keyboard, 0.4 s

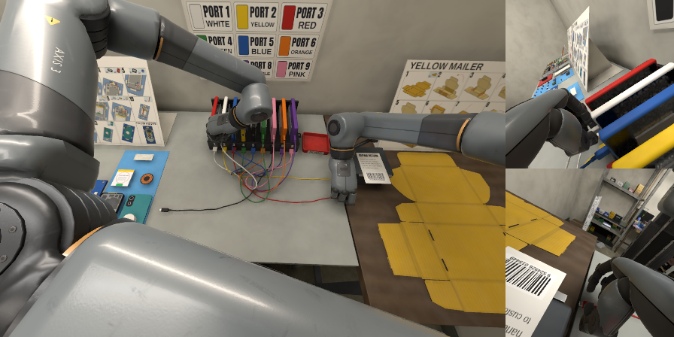R 288 555 254, 18 98 -7, -13 -4 -99, 8, tips 17 29 108, 25 63 109, 6 43 75, -13 40 66. L -105 487 438, -7 98 17, 99 8 -6, 0, tips 15 -38 123, 24 -56 125, 6 -52 124, -13 -42 59. Base. Head 18 58. Camera 577, 0 84 54, 100 0 0

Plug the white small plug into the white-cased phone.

R> a1 L> a1 z16 thumb -1 14 4 index 2 -9 2 middle 0 -11 2 ring 0 2 5 B 0 0 -0.1
